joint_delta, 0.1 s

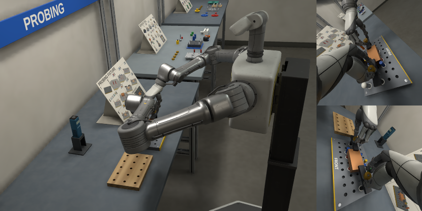R joints 54 56 -64 119 60 -52 19, 597 -113 99, 0 0 -100, 55 84 0, 33, tips 15 26 134, 26 75 136, 7 75 135, -11 44 71. L joints 63 54 -74 119 69 -46 7, 571 66 98, 1 0 -100, -30 95 0, 16, tips 16 -34 134, 27 -69 135, 6 -64 134, -11 -44 63. Torso joints 742. Base. Camera -111 1297 1000, 38 -79 -48, -91 -41 -5

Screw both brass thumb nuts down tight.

R499501501502499500501501t500500500i500500500m500500500r500500499 L540491493455682497261484t502474490i497515495m501506497r500499498 B500500500
